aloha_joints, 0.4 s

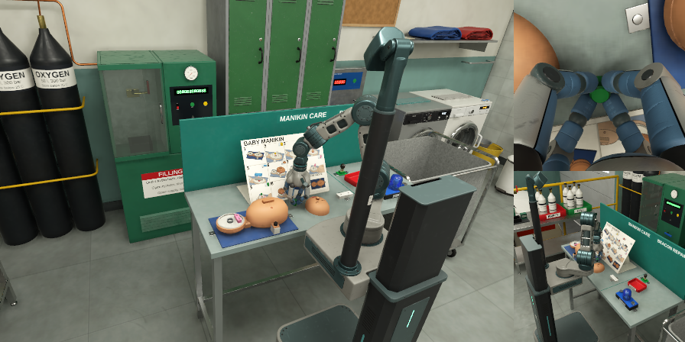R joints 47 -92 10 128 0 41 16, 388 89 39, 0 0 -100, 88 48 1, 15, tips 0 -15 157, 17 0 157, 0 19 157, -17 0 157. Torso joints 588. Base. Camera -634 792 836, 79 -39 -47, -42 -91 5
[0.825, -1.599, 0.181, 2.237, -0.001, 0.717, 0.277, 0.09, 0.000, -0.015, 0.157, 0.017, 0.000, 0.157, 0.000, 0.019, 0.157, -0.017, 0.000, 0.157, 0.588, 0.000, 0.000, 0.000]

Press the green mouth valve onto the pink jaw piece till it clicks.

[0.734, -1.591, 0.029, 2.101, 0.001, 1.007, 0.318, 0.00, 0.000, 0.007, 0.143, -0.018, 0.000, 0.133, 0.000, -0.017, 0.133, 0.017, 0.000, 0.133, 0.588, 0.000, 0.000, 0.000]
